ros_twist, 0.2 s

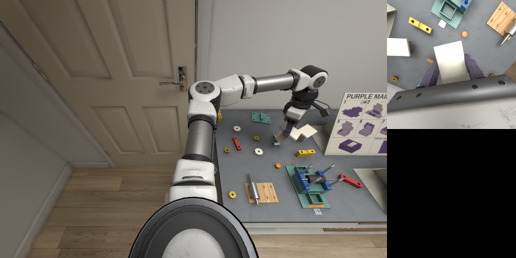R 658 -401 173, -17 -10 -98, -70 71 5, 55. Base. Head 0 50. Camera 247 0 671, 64 0 -77, 0 -100 0

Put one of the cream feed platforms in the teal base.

twist: {linear: {x: -0.189, y: -0.142, z: 0.007}, angular: {x: -0.18, y: 0.25, z: -1.31}}
gripper: {position: 0.045}
cmd_vel: {linear: {x: 0.000, y: 0.000}, angular: {z: 0.00}}
head: {pan: 0.00, tilt: 0.00}
